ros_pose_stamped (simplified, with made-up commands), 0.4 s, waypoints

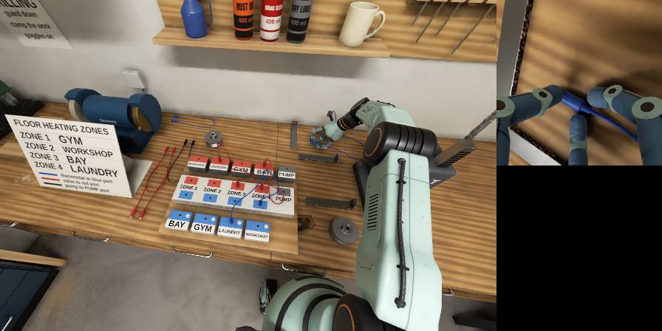R 689 -46 17, 12 44 -89, -22 -86 -45, 26, tips 0 -26 146, 17 8 146, -17 8 145. Base. Camera 40 219 675, 57 7 -82, 13 -99 0
pose: {position: {x: 0.6894, y: -0.0460, z: 0.0171}, orientation: {x: -0.964, y: 0.125, z: -0.035, w: 0.231}}
gripper: {position: 0.0261}
thumb: {thumb_x: 0.0000, thumb_y: -0.0263, thumb_z: 0.1463}
index: {index_x: 0.0165, index_y: 0.0081, index_z: 0.1456}
middle: {middle_x: -0.0166, middle_y: 0.0083, middle_z: 0.1453}
base: {forward: 0.0000, left: 0.0000, turn_left: 0.000}

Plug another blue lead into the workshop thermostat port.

pose: {position: {x: 0.6894, y: -0.0455, z: 0.0127}, orientation: {x: -0.964, y: 0.125, z: -0.034, w: 0.231}}
gripper: {position: 0.0054}
thumb: {thumb_x: 0.0000, thumb_y: -0.0264, thumb_z: 0.1463}
index: {index_x: 0.0015, index_y: 0.0006, index_z: 0.1385}
middle: {middle_x: -0.0016, middle_y: 0.0007, middle_z: 0.1382}
base: {forward: -0.0002, left: 0.0002, turn_left: 0.000}
